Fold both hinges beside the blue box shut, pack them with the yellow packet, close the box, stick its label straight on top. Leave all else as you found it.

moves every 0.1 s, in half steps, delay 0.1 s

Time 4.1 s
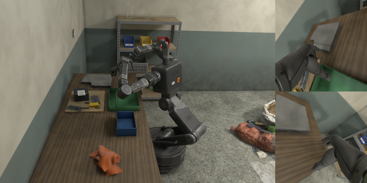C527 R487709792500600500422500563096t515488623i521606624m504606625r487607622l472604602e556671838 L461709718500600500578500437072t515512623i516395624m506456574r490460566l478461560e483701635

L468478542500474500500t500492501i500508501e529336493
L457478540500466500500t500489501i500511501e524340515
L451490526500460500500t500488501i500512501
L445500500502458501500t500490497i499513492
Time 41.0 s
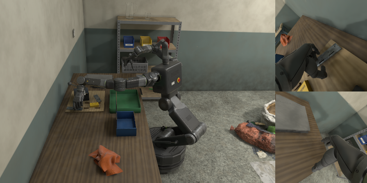C527 R487710792500600500422500563096t515488623i521606624m504606625r487607622l472604602e556671838 L388741631500600503513497599030t516483607i516421608m506457574r491460566l479461560e469690652

L485508498
L496508500
L504508500
hold
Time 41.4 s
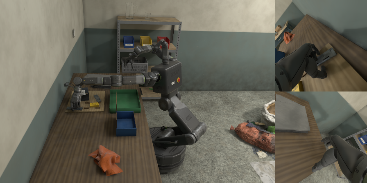C527 R487709792500600500422500563096t515488623i521606624m504606625r487607622l472604602e556671838 L384743631500600500506500600029t516484607i516422607m506457574r491460566l479461560e466689658

hold
hold
L505500498t500495500i500505501
hold
L504502497i501505500
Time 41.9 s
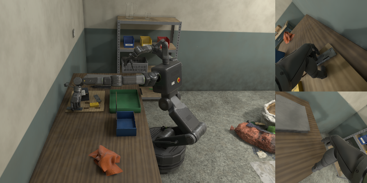C527 R487710792500600500422500563096t515488623i521606624m504606625r487607622l472604602e556671838 L384743631500600500506500600028t516483607i516423607m506457574r491460566l479461560e466689658

L503502499500500500500t501497500i501505500
L503502499i501505501
hold
L504500497t501498500i500499500
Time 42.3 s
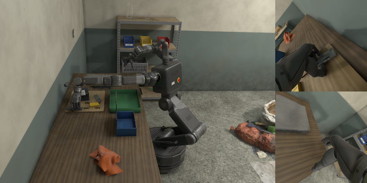C527 R487709792500600500422500563096t515488623i521606624m504606625r487607622l472604602e556671838 L384743630499600500506500600020t516478606i517429607m506457574r491460566l479461560e466689658

Lt500500499i500502499r499500499
Lt500499499i500503499m500500498r499500498l500500498
Lt500498499i500505499m500500497r500500497
L504500500m500500497r500500497l500500497
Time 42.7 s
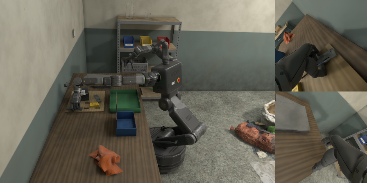C527 R487710792500600500422500563096t515488623i521606624m504606625r487607622l472604602e556671838 L384743630500600500506500600020t516478606i517430607m506456573r490460565l479461559e466689658

Lt500497500m500500497
R503498506 L504498500r500499498l500499498
R509500530500498500500 L504484500m500500498
R513500555500496500500 L506464501
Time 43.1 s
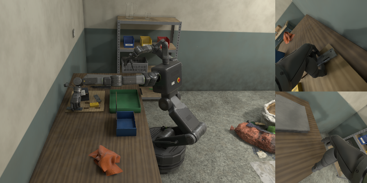C527 R487710793500600500422500563096t515488623i521606624m504606625r487607622l472604602e556671838 L384743630500600500506500600019t516477606i517430607m506456570r490460562l478460556e466689658

R518500571500496500500 L508434502t500496499i501506499r500499499
R519500572499494502500 L511410504
R518500571499494502500 L512402511500504500500t500494498i501507498m500500498r500499498l501500498
R516500570500496500500 L511410522500510500500
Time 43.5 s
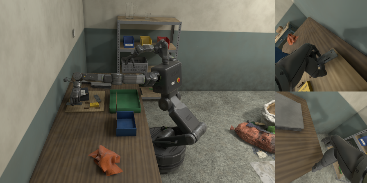C527 R490710807500600500420500560096t515488623i521606624m504606625r487607622l472604602e565674847 L385729630500600500507500600019t517477607i517431608m506456569r490459561l478460556e467684658

R514500570500496500500 L511422538500518500500t500492497i501509496m500500497r500499497
R515502572500494500500 L515430552500526500500m500499498l500499498
R517502573500494500500 L520438568500534500500t501491497i502510496m500499498
R518500571502496501500 L524444577500540500500m500499498r499499498l500499498
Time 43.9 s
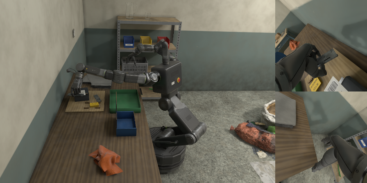C527 R493711822500600500418501557096t515488623i521606624m504606625r487607622l472604602e575678854 L387714639500600500522500598019t517477607i517431608m506456566r490458558l479459553e470678654

R518500571502496501500 L531456584500542500500
R516500570500494500500 L538468585500540500500
R516502570500494500500 L545480589500538500500
R516500570 L550486592501538498500
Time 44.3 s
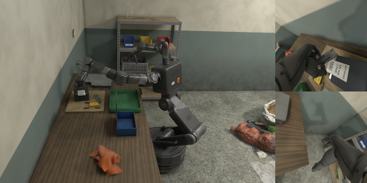C527 R496711837500600500416501554096t515488623i521606624m504606625r487607622l472604602e585681858 L393706657499600499549501587019t518477607i517431608m506455564r490457557l478458551e475678647

R516500570500496500500 L557492595501540498500
R516500570500494500500 L561496596501540498500
R516502570499494502500 L561498596501540498500t499491497m500500499r500500499
R516500570499496502500 L560498597503540499500
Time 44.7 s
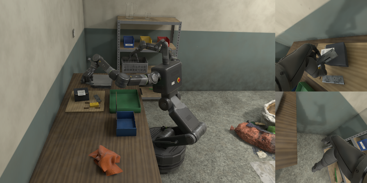C527 R499712852501600500414501550096t515488623i521606624m504606625r487607622l472604602e593684861 L405705676499600499572501569019t518477607i517431608m506455564r490457557l478458551e478681642

R516500570502496501500 L560498597503540499500
R516502570502496501500 L561500596501540498500e494500506
R516502570500494500500 L565502593501540498500e492498510
R515500568 L569504591501540498500e495490509
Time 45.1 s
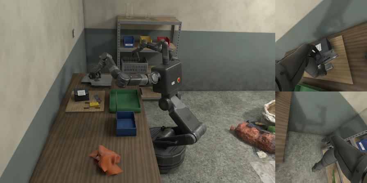C527 R502712869500600500412500547096t515488623i521606624m504606625r487607622l472604602e599688862 L419705699499600499591501542019t517477607i517431608m506455563r490457556l478458551e478681643

R512498541 L573504586501538498500
R507498513 L577506584501538498500
R504498500502498501500 L581510581501538498500
R503498499 L583510578503536499500
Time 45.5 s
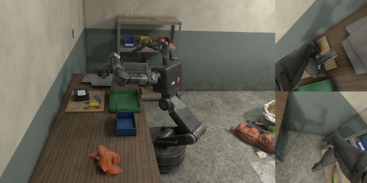C527 R503713874500600500411500546096t515488623i521606624m504606625r487607622l472604602e600688862 L433707714499600499598501519019t517477607i517431608m506455563r490457556l478458551e478678644

R502498501500500500500 L585512574504536497500
L587514573502536496500
L589514574501538498500e489470533
L589514574501538498500e487468541
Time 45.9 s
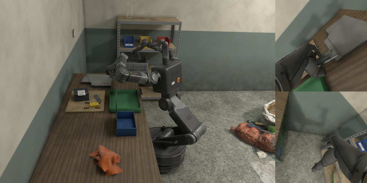C527 R503713875500600500411500546096t515488623i521606624m504606625r487607622l472604602e600688862 L451710730499600500600501493019t517477607i517431608m506455563r490457556l478458551e477672648

L589514574501536498500
L583512569501534498500
L554508543501522498500
L521502516
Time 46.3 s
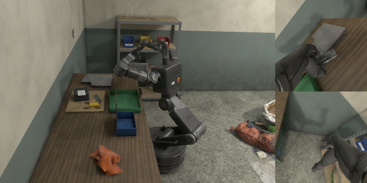C527 R503713875500600500411500546096t515488623i521606624m504606625r487607622l472604602e600688862 L468713744499600499595501468019t517477607i517431608m506455563r490457556l478458551e475664657

hold
hold
L500498500501500498500
hold
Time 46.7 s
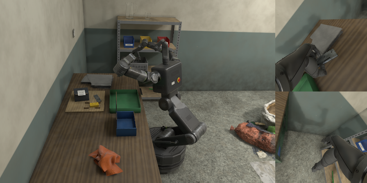C527 R503713875500600500411500546096t515488623i521606624m504606625r487607622l472604602e600688863 L469713745500600500594500467019t517477607i517431608m506455563r490457556l478458551e474662659

R504498497
R504496497 L501496498
hold
hold
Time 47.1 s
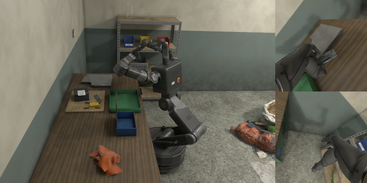C527 R503712874500600500411500546096t515488623i521606624m504606625r487607622l472604602e600688863 L469713745500600500594500467019t517477607i517431608m506455563r490457556l478458551e474663659

hold
B500500501
B497504508
B492510522
B486517538
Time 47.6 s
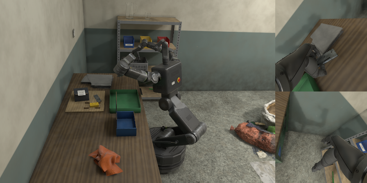C527 R501713873500600499410500544096t515488623i521606624m504606625r487607622l472604602e599688862 L469713743500600499595500468019t517477607i517431608m506455563r490457556l478458551e475663657

B481522551
B477527561
Li502511495 B474530568
B474530570
